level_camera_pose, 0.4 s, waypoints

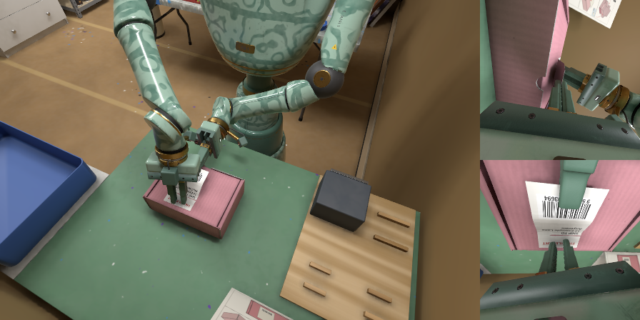R -146 566 289, -2 94 -34, 100 0 -7, 14. L -112 560 372, -36 13 -92, -5 -99 -12, 0. Base. Camera 1474, 1 81 58, 100 -1 0
R464642322498594466600500493014 L472640343464513408495401488000 B500500500

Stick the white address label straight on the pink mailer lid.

R464643322498594466600500493014 L472639343464513408495401488014
